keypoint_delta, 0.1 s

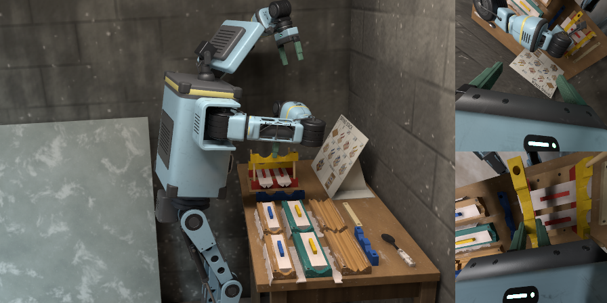R 172 703 2020, -19 98 -1, -4 0 100, 20. L 251 288 1993, 21 96 -19, -41 26 87, 110. Base. Camera 877, -2 32 95, 100 5 0

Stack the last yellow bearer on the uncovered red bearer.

R500509500499500520501500480 L500500500 B500500500
